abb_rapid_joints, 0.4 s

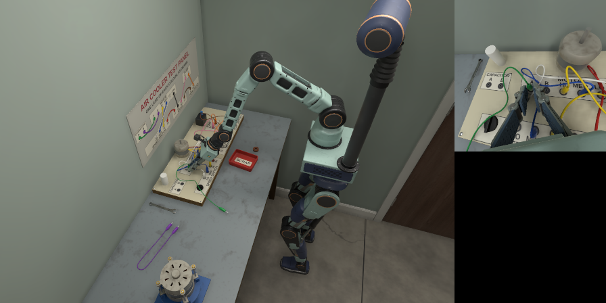R joints -12 51 7 110 4 -19 -10, 617 189 61, 57 21 -79, 34 -94 0, 16. Torso joints 428. Base. Camera 92 1110 1245, 24 -65 -72, -95 -32 -2
MoveAbsJ [-11.5,51.2,6.6,110.3,4.4,-19.0,-10.5], vmax, fine, tool0;
g_MoveTo 15.7;
Set_torso [428.2];
Set_base [0.0,0.0,0.0];

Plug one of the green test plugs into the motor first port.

MoveAbsJ [-11.5,49.1,6.6,111.7,4.5,-18.2,-10.4], vmax, fine, tool0;
g_MoveTo 22.0;
Set_base [0.0,0.1,0.0];
